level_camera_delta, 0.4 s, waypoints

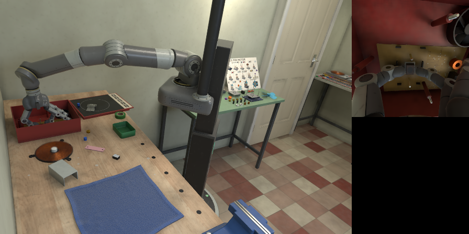R -592 713 1145, 8 100 5, 83 -10 55, 24, tips 0 -25 158, 30 125 157, 0 23 160, -30 125 157. Base. Camera 1615, 5 46 89, 99 -12 0

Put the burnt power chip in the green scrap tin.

R500500500500500500485t500508500i500500500m500491500r500500500
